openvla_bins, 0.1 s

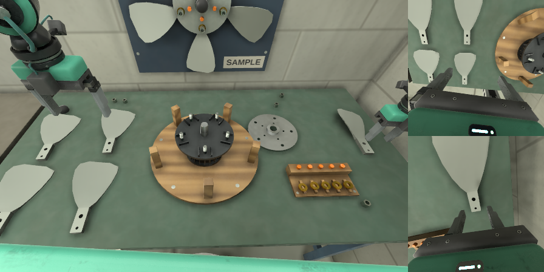R 578 4 616, -1 64 77, 100 5 -4, 52. L -285 -60 431, 0 64 77, 100 3 -3, 110. Base. Head 3 50. Camera 532, 0 -64 -77

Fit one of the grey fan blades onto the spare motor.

128 128 128 128 128 128 120 111 133 131 128 128 128 255 128 128 128 128 128
